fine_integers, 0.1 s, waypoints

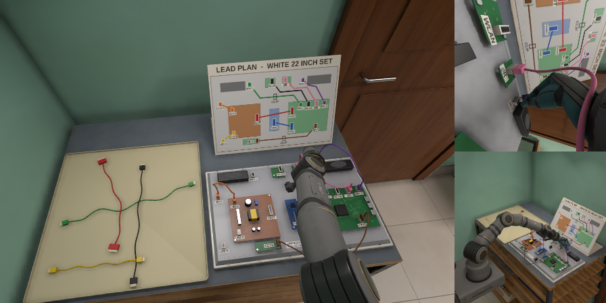R 680 -109 897, 3 -62 -79, 100 -1 5, 0, tips 7 44 102, 16 32 101, 5 40 56. Base. Camera 255 233 1601, 58 -7 -81, -12 -99 0
68037,-10915,89685,18423,18030,-5905,0,690,4397,10244,1599,3206,10135,518,3996,5596,0,0,0

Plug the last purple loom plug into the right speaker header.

68025,-10936,89508,18425,17965,-5795,0,1481,6158,9473,1862,1840,9288,529,3879,5449,-18,36,0
